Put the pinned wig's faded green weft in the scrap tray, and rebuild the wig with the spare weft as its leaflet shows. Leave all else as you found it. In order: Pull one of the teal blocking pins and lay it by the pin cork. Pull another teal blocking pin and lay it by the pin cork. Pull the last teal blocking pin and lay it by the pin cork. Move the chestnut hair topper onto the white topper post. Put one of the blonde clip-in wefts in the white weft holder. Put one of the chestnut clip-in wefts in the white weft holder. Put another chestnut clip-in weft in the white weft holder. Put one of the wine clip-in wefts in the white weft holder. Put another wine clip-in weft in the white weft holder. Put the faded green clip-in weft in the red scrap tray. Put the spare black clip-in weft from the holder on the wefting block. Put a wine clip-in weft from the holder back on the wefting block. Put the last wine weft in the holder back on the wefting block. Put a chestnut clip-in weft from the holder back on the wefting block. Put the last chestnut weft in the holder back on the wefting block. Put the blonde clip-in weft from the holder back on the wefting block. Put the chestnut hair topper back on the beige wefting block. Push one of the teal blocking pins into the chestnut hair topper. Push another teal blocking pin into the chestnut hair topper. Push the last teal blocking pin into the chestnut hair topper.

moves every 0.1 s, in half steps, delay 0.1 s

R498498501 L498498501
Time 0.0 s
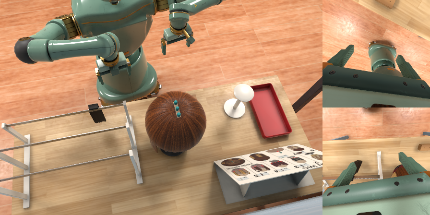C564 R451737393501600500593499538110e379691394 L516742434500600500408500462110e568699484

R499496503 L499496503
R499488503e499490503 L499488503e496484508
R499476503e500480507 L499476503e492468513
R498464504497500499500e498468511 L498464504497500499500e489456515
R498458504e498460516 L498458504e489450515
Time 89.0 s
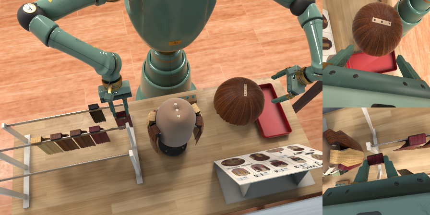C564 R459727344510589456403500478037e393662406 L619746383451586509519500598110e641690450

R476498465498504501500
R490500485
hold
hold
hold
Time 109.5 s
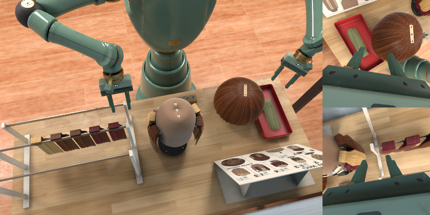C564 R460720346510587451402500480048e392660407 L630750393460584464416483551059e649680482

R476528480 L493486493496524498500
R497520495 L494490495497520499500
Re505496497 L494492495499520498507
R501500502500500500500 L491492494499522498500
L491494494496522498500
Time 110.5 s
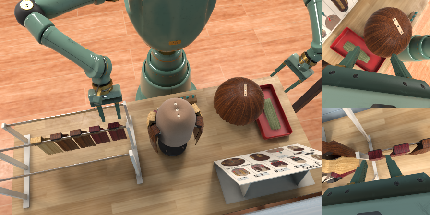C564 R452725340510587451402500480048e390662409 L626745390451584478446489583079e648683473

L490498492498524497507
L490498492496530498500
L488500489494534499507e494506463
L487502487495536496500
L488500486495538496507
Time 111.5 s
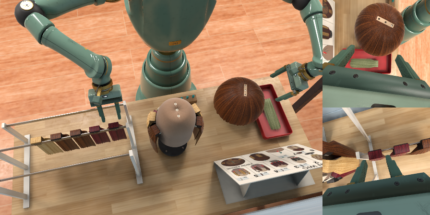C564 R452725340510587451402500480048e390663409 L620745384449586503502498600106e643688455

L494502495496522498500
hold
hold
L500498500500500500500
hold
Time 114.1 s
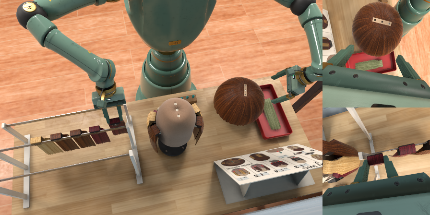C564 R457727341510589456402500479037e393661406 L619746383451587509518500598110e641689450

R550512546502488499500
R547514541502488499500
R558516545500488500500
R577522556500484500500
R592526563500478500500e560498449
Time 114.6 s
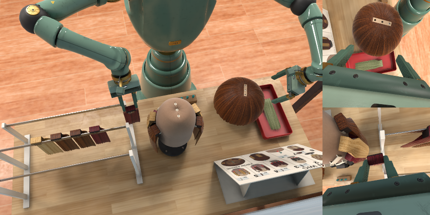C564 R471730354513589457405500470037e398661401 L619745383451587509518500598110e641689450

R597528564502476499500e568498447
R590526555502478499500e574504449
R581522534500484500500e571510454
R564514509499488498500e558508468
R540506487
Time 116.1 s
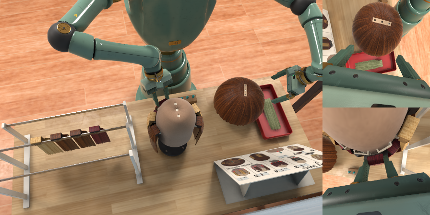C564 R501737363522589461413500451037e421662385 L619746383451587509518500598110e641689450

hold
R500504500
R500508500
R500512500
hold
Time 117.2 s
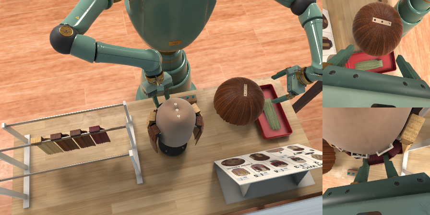C564 R501741362522589461413500451037e422664384 L619746383451587509518500598110e641689450

R501506502
R501502502500500500514
R500500500500500500511
hold
hold
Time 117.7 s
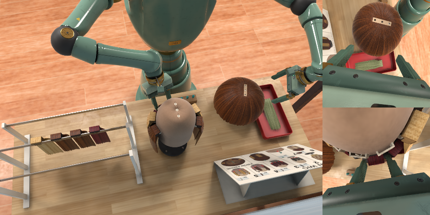C564 R502742362522589461413500451048e423665384 L619746383451587509518500598110e641689450

R498494504
R493474512
R487448523
R477428530500504500500e475452520
R469424529500510500500
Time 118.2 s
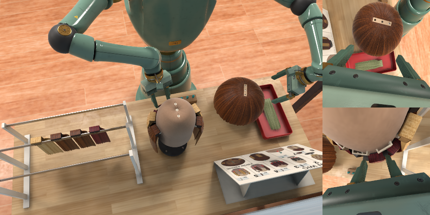C564 R500737364522589460413500451048e421662385 L619746383451586509518500598110e641689450

R446438506497512499500
R424458481497512499500
R406478462500514500500
R400488452500514500500
R400492449498512501500e428510561
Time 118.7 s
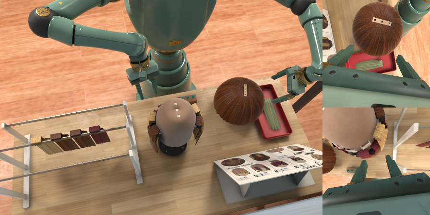C564 R485724363519588457408500460048e405656395 L619746383451586509518500598110e641689450

R400492449497512499500
R402492448497512499500
R399494448498514501500
R398492446498514501500
R399494448497514499500
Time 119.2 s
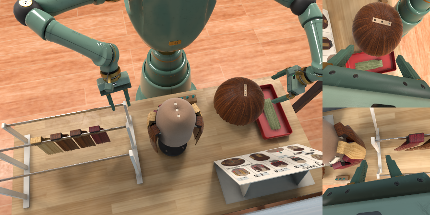C564 R458722350515588454405500470048e389661411 L619745383451587509518500598110e641689450

R402498448497512499500
R409506451498512501500
R439518464498508501500
R476526483e503502501
R497518495e503498498
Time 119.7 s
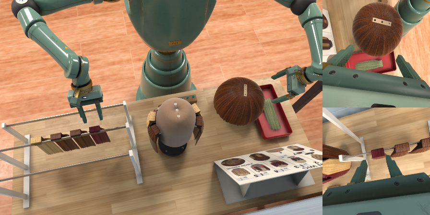C564 R435723337510587452402500480048e383666419 L619745383451587509518500598110e641689450

Re503498498
hold
hold
R502518492
R503534483
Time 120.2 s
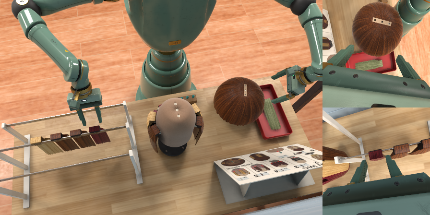C564 R435725337510587452402500480048e384666418 L619746383451587509518500598110e641689450

R503536483
R504524488
hold
hold
hold
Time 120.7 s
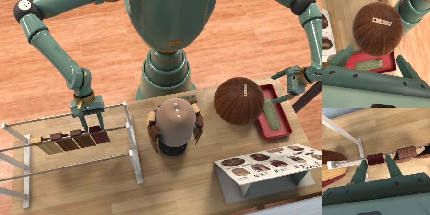C564 R435732333510587452402500480048e386667414 L619746383451587509518500598110e641689450

R500500500500500500460
R500500500500500500460
R500500500500500500462
hold
R500494500
R498486501503500501500
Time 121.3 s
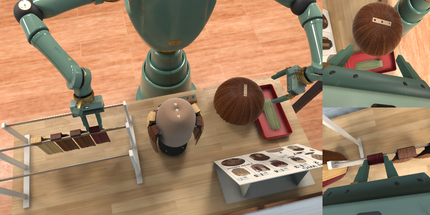C564 R435732333510587452402500480037e386667414 L619745383451587509518500598110e641689450

R498476501506500501500
R500474500507500503500
R516478516506500501500
R541484540e504486499
R570490554
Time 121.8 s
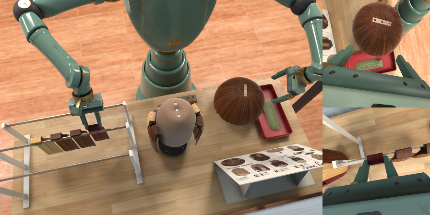C564 R436727334509589455402500480037e386665414 L619746383451587509518500598110e641689450

R592494553
R604502550
R603506548e546478447 Le502500499
R595510554
R587512560
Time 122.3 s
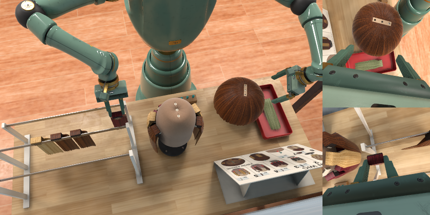C564 R459727347509589455402500480037e393660406 L619746383451587509518500598110e641689450

R584516563
R586518565
R586518562e578494444
R589516563e593490441
R587516560500500500500
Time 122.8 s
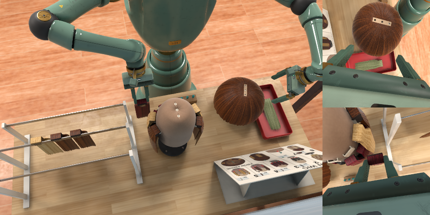C564 R482731363509589455402500480037e409658392 L619746383451587509518500598110e641689450

R583516555500502500500
R577514542500508500500
R574512530500516500500
R569512516502524499500
R567512505502532499500
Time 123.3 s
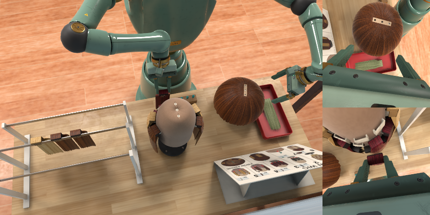C564 R503735375506589455401499486037e436659380 L619745383451587509518500598110e641689450

R557508495500534500500
R541506482498528501500
R524504471500516500500
R507502468499506498500
R498498475
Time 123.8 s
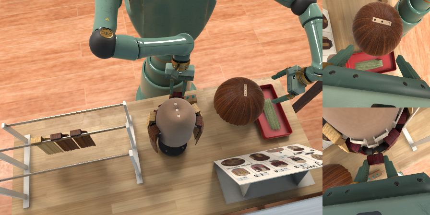C564 R516737372494589456401499511037e454663378 L619746383451587509518500598110e641689450

R497498488
R499498496500500500500
hold
hold
hold
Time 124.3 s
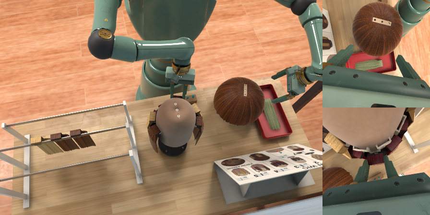C564 R516737368495589455401500511037e453663378 L619746383451587509518500598110e641689450

R497498492
R496498483
R496500481
R499504488
R499504496
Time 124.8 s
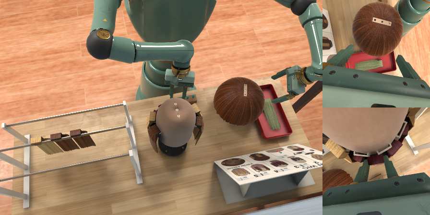C564 R516737365495589455401500511037e452663378 L619746383451587509518500598110e641689450

R500504500
R498508501
R499512503
hold
hold
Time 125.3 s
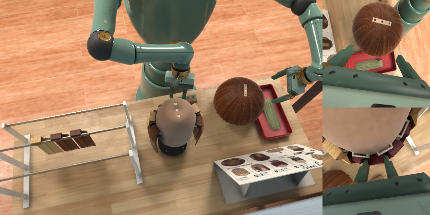C564 R516740365495589455401500511037e452665378 L619746383451587509518500598110e641689450

hold
R498504501
R499508503
R499512503
R499512503
hold
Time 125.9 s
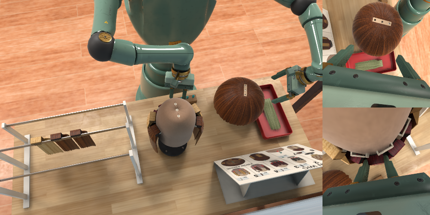C564 R516741365495589455401500511037e453666378 L619746383451587509518500598110e641689450

R499502503502500499515
R499500503500500500511
hold
hold
R501494502
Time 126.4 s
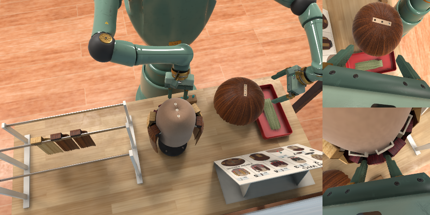C564 R516742365495589455401500511048e453666378 L619746383451587509518500598110e641689450

R502474513
R501448526
R498424536502498499500
R488416540503494501500
R459424528503492501500e451442514
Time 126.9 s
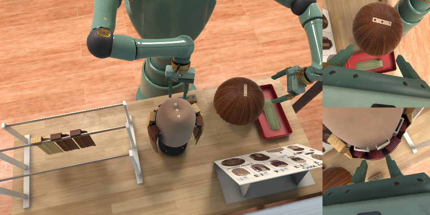C564 R516733370495589455401500511048e452660379 L619746383451586509518500598110e641689450

R426442509503492501500
R403462489503492501500
R398480475503492501500
R412488470501492502500
R431496474501494502500
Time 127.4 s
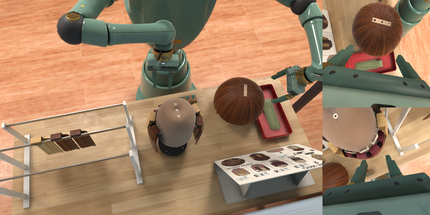C564 R498720371499590457400500503048e430651384 L619746383451586509518500598110e641688450

R444500475501496502500
R443500473501496502500
R425498464503494501500
R405500456503494501500
R394500451502492499500
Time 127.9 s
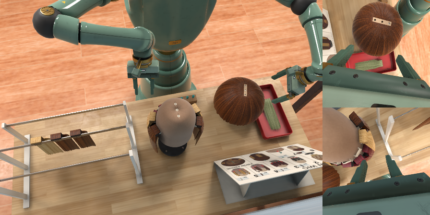C564 R481719363500591458400499498048e410654393 L619746383451586509518500598110e641688450

R394500451500492500500
R396500450501492502500
R399500451501492502500
R396500450501492502500
R394500451501492502500
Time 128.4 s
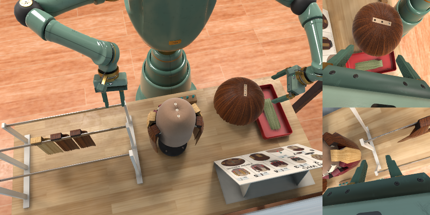C564 R453719350504591460401500490048e390661410 L619746383451586509518500598110e641688450

R396500450502492499500
R397502449502492499500
R395506448501492502500
R402512453501492502500
R436522466
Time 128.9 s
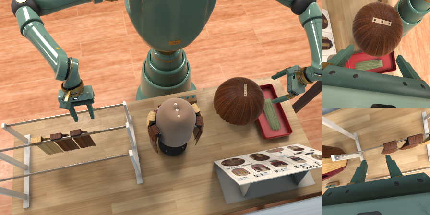C564 R426720337507592462402500483048e383666419 L619746383451587509518500598110e641688450

R474528484
R497520495e502496496 Le502500499
hold
hold
hold
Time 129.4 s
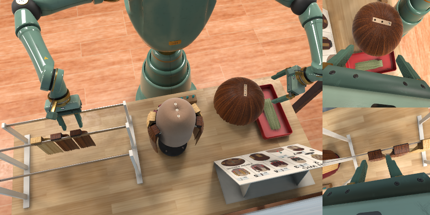C564 R417725332507592462402500480048e383666419 L619746383451587509518500598110e641688450

R503518493
R505534487
R505536487
R503524491
R502510496
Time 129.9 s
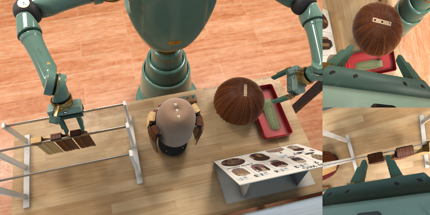C564 R418730330507592462402500481048e385667416 L619746383451587509518500598110e641688450

R500502500
hold
R498500501500500500460
R498500501500498500460
R500500500500500500463
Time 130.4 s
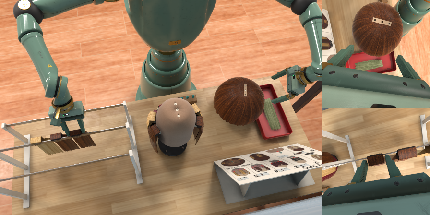C564 R418732330507592462402500481037e385667415 L619746383451587509518500598110e641688450

R500500500500500500500
R500498500
R498490501503500501500
R499480503506500501500
R501472502506500501500
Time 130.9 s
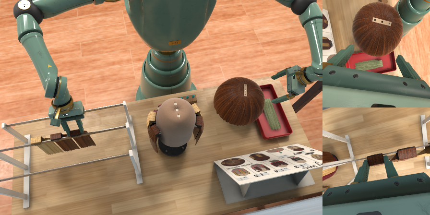C564 R418731330507593463402500480037e385667415 L619746383451587509518500598110e641688450

R506474505507500503500
R531482527504496502500
R558488550503492501500
R569494548500490500500
R566496533502486499500
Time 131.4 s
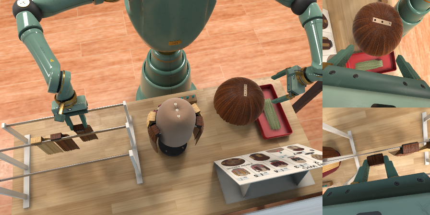C564 R424726335507594467403499478037e385665416 L619746383451587509518500598110e641688450

R562500520502484499500
R565500521502484499500e513488484 L500500500
R583500526499480498500e520484476
R602498532499474498500
R610498541500470500500
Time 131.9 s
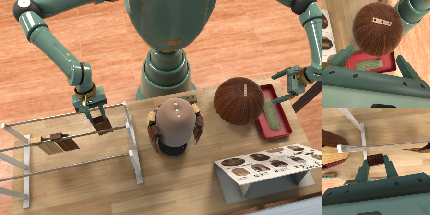C564 R442726341512594468407500464037e388663412 L619745383451587509518500598110e641688450

R608496545502470499500
R602498557502470499500
R599496563501468497500e533486467
R597498564499470498500e543482463
R600496558500470500500
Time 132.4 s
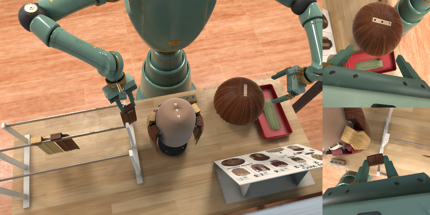C564 R470726354520594473420499441037e396660402 L619746383451587509518500598110e641688450

R592498539502476499500
R581496515502482499500
R557498495
R536498482499496498500
R515500487
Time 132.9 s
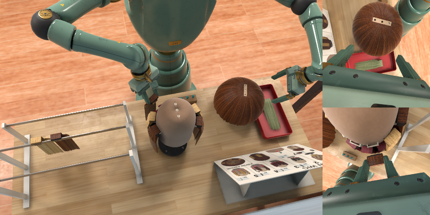C564 R492725361524594477432499427037e410657392 L619746383451587509518500598110e641688450

R504500495
hold
hold
R500498500
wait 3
R507500495
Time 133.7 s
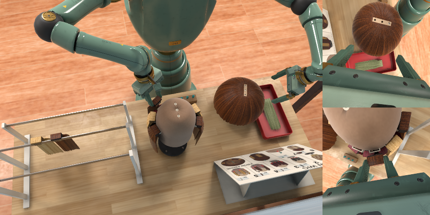C564 R494725359525594477432500426037e412657390 L619746383451587509518500598110e641688450

R512500489
R512500489
R507502493
R503506498
R501508502
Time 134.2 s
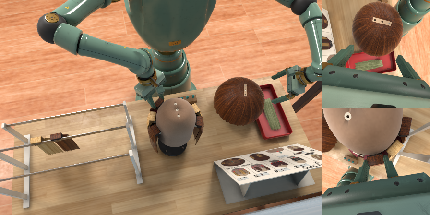C564 R496726357525594477432500426037e414657389 L619746383451587509518500598110e641688450

R501512502
R498512501
R498508501
hold
hold
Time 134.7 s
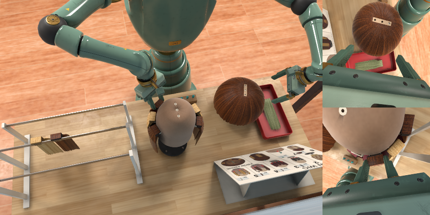C564 R496728357525594477432500426037e415659389 L619746383451587509518500598110e641688450

hold
R500500500
R500502500
R500506500
R499510503
R499512503
R498510501
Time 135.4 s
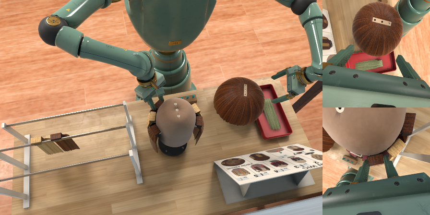C564 R496730357525594477432500426037e415659388 L619746383451587509518500598110e641688450

hold
R498500501500500500514
R498500501500500500511
hold
hold
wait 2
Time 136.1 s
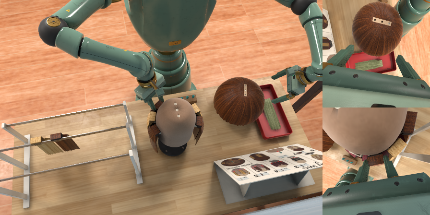C564 R496731357525594476433500426037e415660388 L619746383451587509518500598110e641688450

hold
hold
R496484505
R490458510
R474446508500504500500e474470522
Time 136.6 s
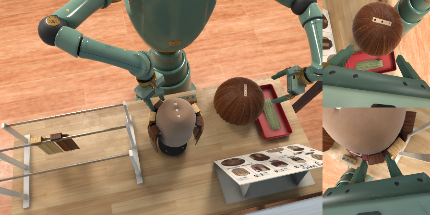C564 R495729358525594477432500426048e414659389 L619746383451587509518500598110e641688450

R454456500500510500500e464476529
R440474490500514500500
R435490483500514500500
R439496481500512500500
R442498482500510500500
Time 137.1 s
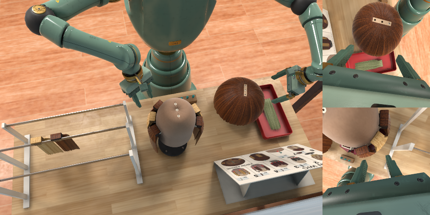C564 R482721356523594474426500433048e404656396 L619746383451587509518500598110e641688450

R432498479498512501500
R414498474498516501500
R401498468498520501500
R396498464499520498500
R397498466497518499500e461514549
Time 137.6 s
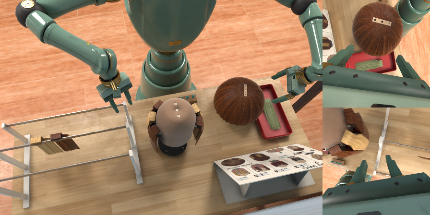C564 R461720349520593470417499444048e393660406 L619746383451587509518500598110e641688450

R398498468498518501500
R398498468498520501500
R398498468500520500500
R397498466497520499500
R397498466498520501500
